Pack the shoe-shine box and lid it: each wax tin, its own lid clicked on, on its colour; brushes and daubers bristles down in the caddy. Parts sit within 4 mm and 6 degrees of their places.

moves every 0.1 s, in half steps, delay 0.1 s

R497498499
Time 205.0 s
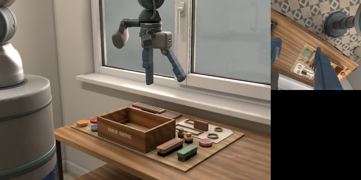C515 R510565503499600500412500548090e448428498

B503498494
B511492480
B522484461
B530477446
B534473437
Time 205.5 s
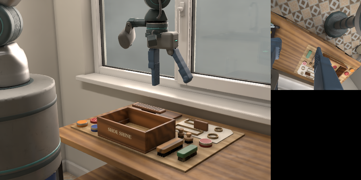C515 R519565496500600500417500556090e457429497

B534473437
B530477445
B522484461
B511492480
hold
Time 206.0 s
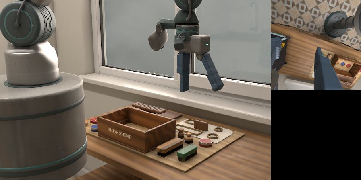C515 R535566481499600500427499569090e472428492

hold
hold
hold
R491500522500500500478
R479498548
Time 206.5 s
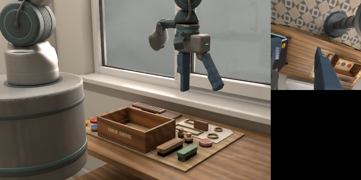C515 R534566482499600500427499569090e472428492

R467498578501500501500
R461500595
R457500605
R457500608503500500500
R457500608504500501500
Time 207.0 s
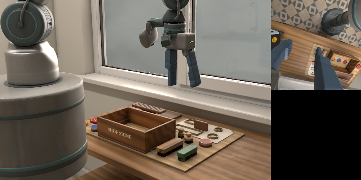C515 R525566505499600500427499569068e467425503

R457500608
R457500608
R456500610504500501500
R456500610
R456500610504500501500
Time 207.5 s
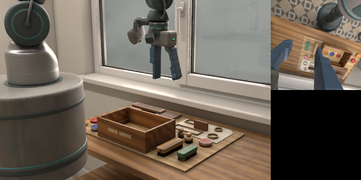C515 R515566532498600501427497569068e463424514

R455500609503500503500
R457500607
R458500609506500503500
R457500610
R458500610
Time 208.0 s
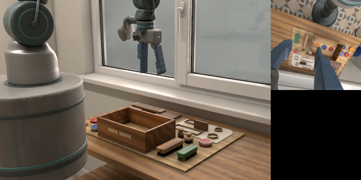C515 R505567559496600503427495569068e460425526

R457500609503500503500
R457500609
R458500608
R459500611504500501500
R459500611506500503500
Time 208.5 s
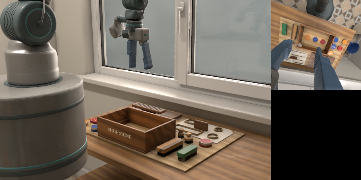C515 R495568586495600503428494569068e457429539

R460500609
R459500608
R460500608504500501500
R457500608
R458500607503500503500
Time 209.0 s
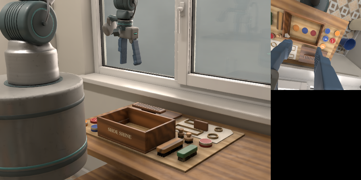C515 R485568613494600505428492569068e453435553

R460500609503500503500
R460500609504500504500
R461500606
R462498596
R469498583
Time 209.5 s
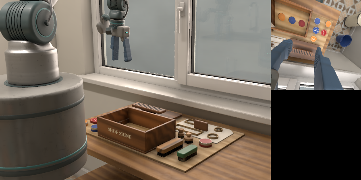C515 R475569640493600506428491569068e450444567

R475498562504500501500
R484498540
R492496520
hold
hold
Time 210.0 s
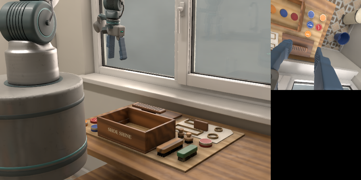C515 R471569650492599507428489569068e448449572

hold
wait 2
R501496493
hold
hold
R500496497
